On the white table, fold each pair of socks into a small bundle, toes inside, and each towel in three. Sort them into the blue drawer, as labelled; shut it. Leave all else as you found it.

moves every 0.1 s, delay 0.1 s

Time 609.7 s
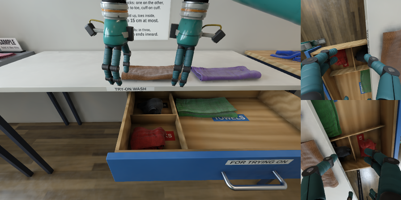C535 R525539340495600508483507402066t500458645i512540647m488541647e575499281 L480538340495600508518493598066t500542645i512459647m488459646e429461286 E500535

R500501499503491496500 L500501500503491497500
R499501499503491496500e499502499 L499501500503492497500
R499500500503492497500 L500500500503492497500
R500501500503493498500 L500500500503492497500
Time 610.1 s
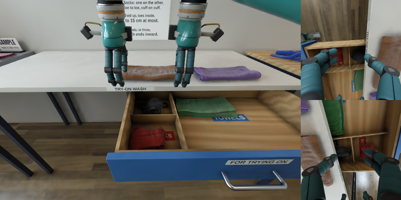C535 R525539340499599512496512401066t500458645i512540647m488541647e575499281 L480538340499599512504488599066t500542645i512459647m488459646e425461286 E500535

R500500500502496499500 L500500500
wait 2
R500500500
B501500500
B510500500
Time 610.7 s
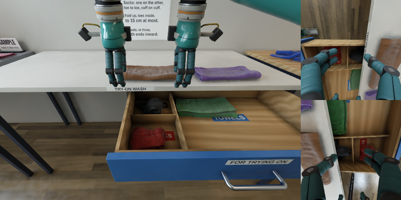C535 R525539340500599514500514401066t500458645i512540647m488541647e576499281 L480538340500599514500486599066t500542645i512459647m488459646e424461286 E500535

B525500500
B540499500
B548499499
B549499499
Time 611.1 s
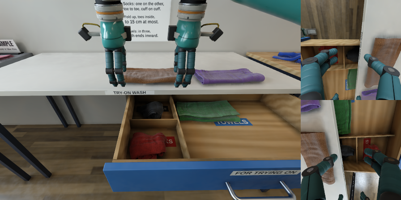C535 R525539340500599514500514401066t500458645i512540647m488541647e576499284 L480538340500599514500486599066t500542645i512459647m488459646e424461289 E500535

B541500500
B526500500
hold
hold
